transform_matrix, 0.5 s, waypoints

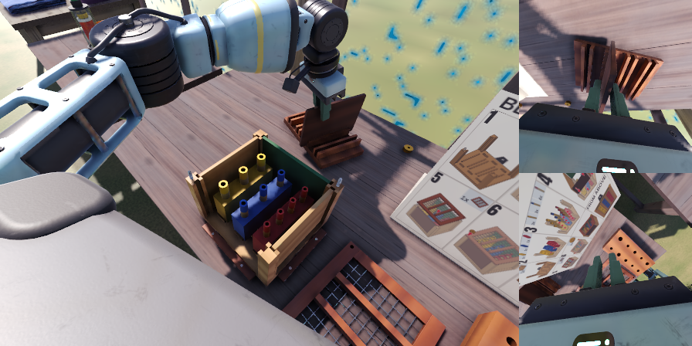R 440 -366 302, 0 0 -100, -86 -51 0, 14. L 687 129 122, 19 -16 -97, 63 78 0, 18. Base. Head 29 52. Camera 189 36 481, 55 30 -78, 48 -88 0
right matrix: 0.506 -0.862 -0.003 0.440 -0.862 -0.506 0.001 -0.366 -0.003 0.002 -1.000 0.302; gripper: 0.014
left matrix: -0.755 0.627 0.189 0.687 0.608 0.779 -0.156 0.129 -0.246 -0.003 -0.969 0.122; gripper: 0.018
base: 0.000 0.000 0.000
head: 0.500 0.899

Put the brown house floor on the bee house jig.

left matrix: -0.755 0.627 0.190 0.687 0.607 0.779 -0.157 0.129 -0.246 -0.003 -0.969 0.114; gripper: 0.000
